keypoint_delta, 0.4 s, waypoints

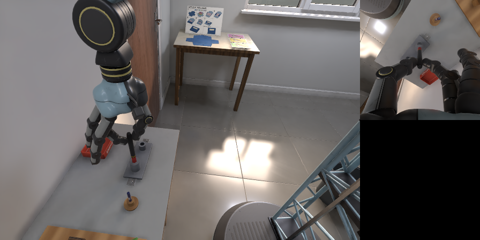R -123 350 343, 0 100 0, -85 0 -53, 9, tips 0 -18 176, 30 95 176, 0 15 178, -30 94 176. Camera 1353, 3 64 77, 100 -4 0

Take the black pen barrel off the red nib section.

R500496503480500502518500495t500509497i500500500m500489496r500500500
